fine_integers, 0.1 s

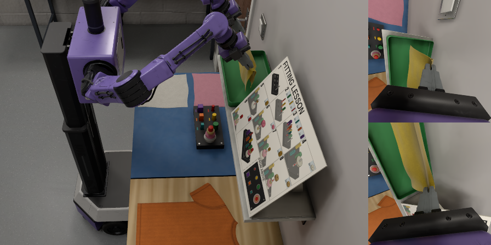R 604 -231 526, 63 0 -78, 78 0 63, 2. L 604 -31 528, 63 1 -78, 78 0 63, 2. Base. Camera 319 -1231 1367, 4 66 -75, 100 -4 2
60420,-23080,52619,18319,18304,6426,247,60409,-3142,52809,18234,18366,6532,241,0,0,0

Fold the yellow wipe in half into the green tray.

64723,-23098,51385,18204,18178,6578,211,64605,-3160,51572,18066,18198,6739,127,21,0,-5
